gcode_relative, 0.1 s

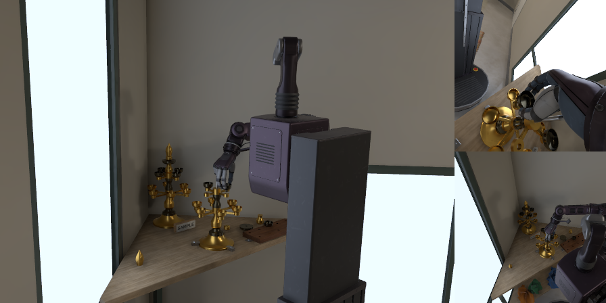R 410 -121 241, 0 -1 -100, -26 97 -1, 31, tips 12 17 104, 20 60 105, 5 60 106, -8 36 47, -18 35 43. Base. Camera -804 1033 704, 71 -68 -20, -69 -73 2

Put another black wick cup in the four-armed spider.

G91 G1 X-0.1 Y-0.4 Z-2.9 A0.0 B0.0 C0.0 S15.8
